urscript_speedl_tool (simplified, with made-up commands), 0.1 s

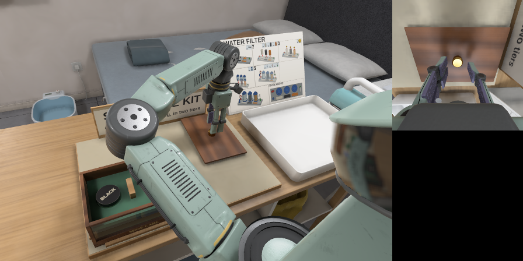R 95 534 661, -1 100 0, -37 0 93, 44. Base. Camera 1458, 4 65 76, 100 -6 0

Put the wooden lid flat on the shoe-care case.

speedl(in_tool([0.002, -0.004, 0.081, 0.00, 0.00, 0.00]), a=5)
rq_move(161)
set_base([0.000, 0.000, 0.00])
